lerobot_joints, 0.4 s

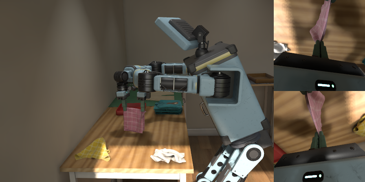R joints 113 26 -90 79 93 -90 -115, 563 -133 950, -6 4 -100, 20 98 2, 3. L joints 117 -5 -95 82 90 -85 76, 448 -112 949, 7 0 -100, -20 -98 -1, 2. Torso joints 432. Base. Camera 278 1466 1430, 12 -97 -22, -99 -11 -6
{"right_j1.pos": 113.0, "right_j2.pos": 25.6, "right_j3.pos": -90.2, "right_j4.pos": 79.1, "right_j5.pos": 93.4, "right_j6.pos": -89.8, "right_j7.pos": -115.1, "right_grip.pos": 3, "left_j1.pos": 116.9, "left_j2.pos": -5.2, "left_j3.pos": -95.2, "left_j4.pos": 81.5, "left_j5.pos": 89.7, "left_j6.pos": -84.7, "left_j7.pos": 75.5, "left_grip.pos": 2, "t1.pos": 432.1, "forward.pos": 0.0, "left.pos": 0.0, "turn_left.pos": 0.0}

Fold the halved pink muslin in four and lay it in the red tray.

{"right_j1.pos": 113.9, "right_j2.pos": 27.2, "right_j3.pos": -88.2, "right_j4.pos": 79.5, "right_j5.pos": 94.1, "right_j6.pos": -89.9, "right_j7.pos": -100.4, "right_grip.pos": 0, "left_j1.pos": 118.3, "left_j2.pos": -1.5, "left_j3.pos": -93.5, "left_j4.pos": 82.7, "left_j5.pos": 90.4, "left_j6.pos": -86.5, "left_j7.pos": 56.7, "left_grip.pos": 1, "t1.pos": 432.0, "forward.pos": 0.0, "left.pos": -0.1, "turn_left.pos": 0.0}
